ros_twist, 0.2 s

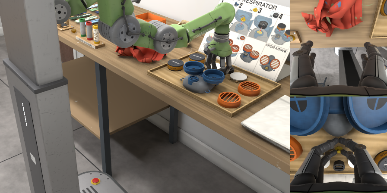R 564 -214 24, 0 0 -100, -7 100 0, 0, tips 18 -7 147, 18 7 147, -18 13 147, -18 -12 147. L 357 153 146, 0 0 -100, 0 -100 0, 126, tips 18 74 147, 18 -74 147, -18 -74 147, -18 74 147. Base. Camera -506 -1108 716, 53 68 -51, 79 -61 0

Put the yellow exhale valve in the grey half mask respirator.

right_twist: {linear: {x: -0.009, y: -0.002, z: 0.090}, angular: {x: 0.00, y: 0.01, z: -0.04}}
right_gripper: {position: 0.000}
right_thumb: {thumb_x: 0.000, thumb_y: 0.007, thumb_z: -0.003}
right_index: {index_x: 0.000, index_y: -0.013, index_z: -0.003}
right_middle: {middle_x: 0.000, middle_y: -0.008, middle_z: -0.007}
right_ring: {ring_x: 0.000, ring_y: 0.008, ring_z: -0.004}
left_twist: {linear: {x: 0.000, y: 0.000, z: 0.000}, angular: {x: 0.00, y: 0.00, z: 0.00}}
left_gripper: {position: 0.126}
left_thumb: {thumb_x: 0.000, thumb_y: 0.000, thumb_z: 0.000}
left_index: {index_x: 0.000, index_y: 0.000, index_z: 0.000}
left_middle: {middle_x: 0.000, middle_y: 0.000, middle_z: 0.000}
left_ring: {ring_x: 0.000, ring_y: 0.000, ring_z: 0.000}
cmd_vel: {linear: {x: 0.000, y: 0.000}, angular: {z: 0.00}}
